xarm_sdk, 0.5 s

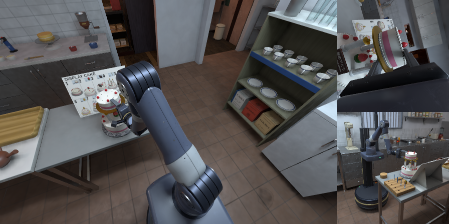R 605 220 238, 91 43 0, 0 -1 100, 59. Base. Camera 13 125 779, 60 -24 -76, -37 -93 0
arm.set_servo_cartesian([605.4, 219.6, 238.1, 90.0, -0.4, 115.2])
arm.set_gripper_position(453)
base.move(0.0, 0.0, 0.0)

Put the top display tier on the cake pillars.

arm.set_servo_cartesian([607.0, 219.8, 221.5, 89.4, -0.3, 113.7])
arm.set_gripper_position(377)
